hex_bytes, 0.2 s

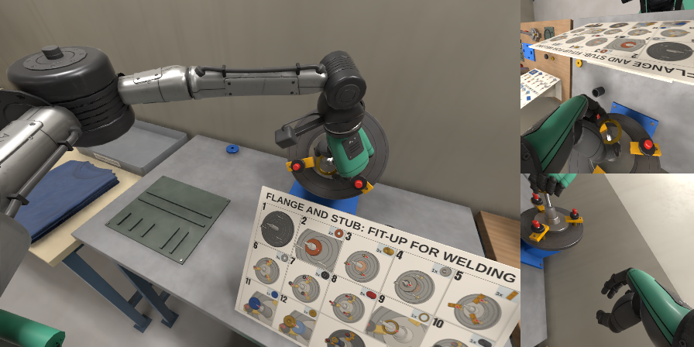R 508 232 257, 34 68 65, -43 -50 75, 30, tips 15 24 124, 24 69 125, 6 69 125, -10 40 66, -21 39 59. L 147 312 382, -4 71 70, -58 -59 57, 31, tips 15 -14 125, 15 -76 126, 6 -43 73, -10 -41 65, -22 -39 59. Base. Head 14 40. Camera 567, 0 66 75, 100 1 0

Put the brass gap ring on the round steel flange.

800800800800800800B018008008008008008008008008008008008008008008007837FE8C8800800800B33800800800800800800800800800800800800800800800800800800800800
